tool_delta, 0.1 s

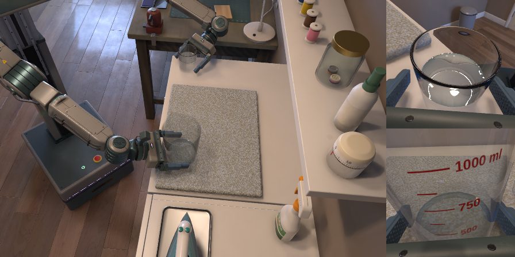R -11 879 569, 93 30 22, 22 3 -98, 110. L 2 899 1018, -66 44 -61, -68 0 74, 110. Camera 929, 3 80 60, 100 -3 0

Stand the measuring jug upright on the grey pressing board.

R503502472 L491500471500500500500
